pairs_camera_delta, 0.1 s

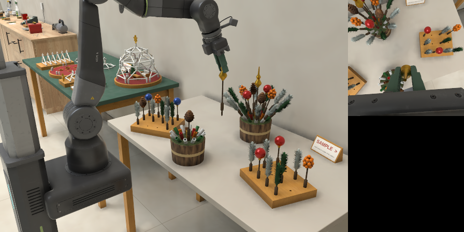R 182 -176 1297, 35 81 46, 34 35 -87, 20. Base. Camera 756, -3 -92 -39

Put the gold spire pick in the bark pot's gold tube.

position x=-47 y=+2 z=+26 rotation rx=-0.1 ry=-3.2 rz=-1.3 grip=-2 | base forward=+0 left=+0 turn_left=+0.0
